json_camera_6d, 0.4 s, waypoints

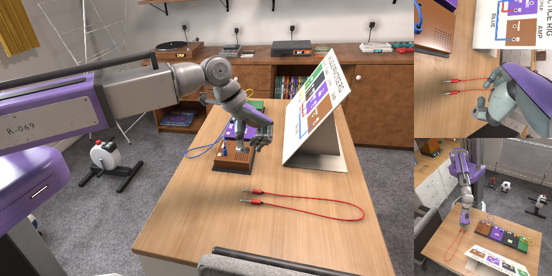R 120 42 659, 6 100 2, 86 -7 50, 7, tips 18 29 104, 18 67 105, 6 36 87, -9 31 78, -19 32 71. Base. Camera 550, -9 -84 -54
{"arm": {"position": [0.120, 0.042, 0.659], "rotation": [-0.498, 0.015, 0.867, 0.865, -0.066, 0.498], "gripper": 0.007, "thumb": [0.018, 0.029, 0.104], "index": [0.018, 0.067, 0.105], "middle": [0.006, 0.036, 0.087], "ring": [-0.009, 0.031, 0.078], "little": [-0.019, 0.032, 0.071]}, "base": [0.000, 0.000, 0.000]}

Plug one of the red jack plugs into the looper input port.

{"arm": {"position": [0.147, 0.084, 0.649], "rotation": [-0.751, -0.229, 0.619, 0.660, -0.252, 0.708], "gripper": 0.008, "thumb": [0.018, 0.029, 0.104], "index": [0.018, 0.067, 0.105], "middle": [0.006, 0.036, 0.087], "ring": [-0.009, 0.031, 0.078], "little": [-0.018, 0.032, 0.071]}, "base": [0.000, 0.000, 0.000]}
